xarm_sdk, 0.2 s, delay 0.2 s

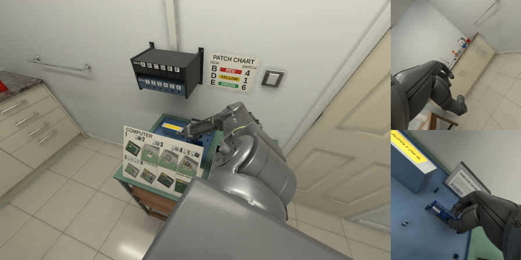R 396 -597 54, 0 0 -100, 17 -99 -1, 15, tips 13 26 104, 20 53 105, 6 53 105, -8 33 55, -18 33 50. L 530 300 378, 41 8 -91, -90 15 -40, 28, tips 13 -11 91, 13 -67 92, 5 -36 62, -8 -34 55, -18 -33 50. Base. Head -60 46. Camera 93 -71 774, 35 -61 -72, -87 -50 0
right.set_servo_cartesian([396.0, -597.2, 54.0, -179.7, 0.1, 9.5])
right.set_gripper_position(154)
right.move_thumb(12.7, 25.7, 104.2)
right.move_index(19.7, 52.6, 105.2)
right.move_middle(5.6, 53.2, 105.4)
right.move_ring(-8.5, 33.5, 55.4)
right.move_little(-17.7, 32.9, 49.8)
left.set_servo_cartesian([530.0, 299.8, 377.9, -156.2, 7.8, -96.0])
left.set_gripper_position(295)
left.move_thumb(13.3, -11.1, 91.0)
left.move_index(12.9, -67.2, 91.8)
left.move_middle(5.4, -36.2, 62.4)
left.move_ring(-8.3, -34.1, 55.2)
left.move_little(-18.0, -32.5, 50.3)
base.move(0.0, 0.0, 0.0)
head.move(-60.2, 45.8)

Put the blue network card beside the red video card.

right.set_servo_cartesian([396.3, -597.2, 54.0, -179.7, 0.1, 9.5])
right.set_gripper_position(25)
right.move_thumb(12.7, 31.4, 104.3)
right.move_index(19.7, 45.6, 105.4)
right.move_middle(5.6, 44.6, 105.5)
right.move_ring(-8.5, 33.6, 55.0)
right.move_little(-17.4, 32.8, 49.7)
left.set_servo_cartesian([530.0, 299.9, 377.9, -156.2, 7.8, -96.0])
left.set_gripper_position(301)
left.move_thumb(12.5, -10.5, 91.1)
left.move_index(12.7, -67.3, 91.8)
left.move_middle(5.4, -36.2, 62.5)
left.move_little(-17.8, -32.5, 50.4)
head.move(-60.1, 45.8)
